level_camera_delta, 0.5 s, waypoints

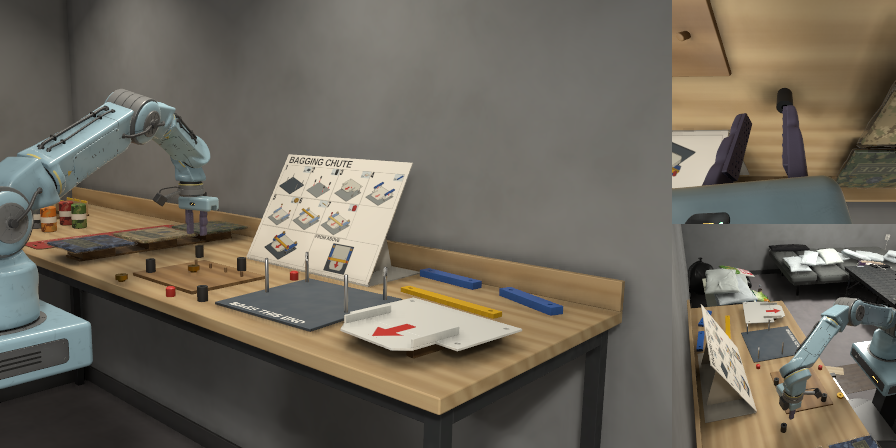R -371 302 1782, 0 100 -1, -84 0 54, 34. Base. Camera 379, 0 16 99, 100 -1 0

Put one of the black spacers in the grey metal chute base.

R502521524500495500500
